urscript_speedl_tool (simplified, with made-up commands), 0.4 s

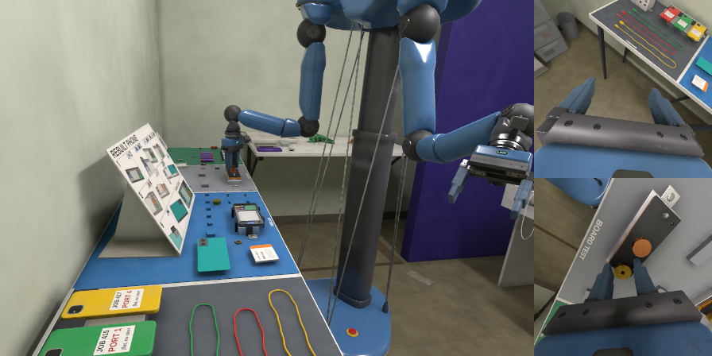R -135 387 1422, 0 100 0, -54 0 -84, 36. L 422 215 602, -54 64 -54, -71 0 70, 94. Base. Camera 438, 1 29 96, 100 -4 0

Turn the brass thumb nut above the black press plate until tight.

right: speedl(in_tool([0.000, -0.001, -0.001, 0.00, 0.00, -2.09]), a=5)
right: rq_move(156)
left: speedl(in_tool([0.000, 0.000, 0.000, 0.00, 0.00, 0.00]), a=5)
left: rq_move(0)
set_base([0.000, 0.000, 0.000])
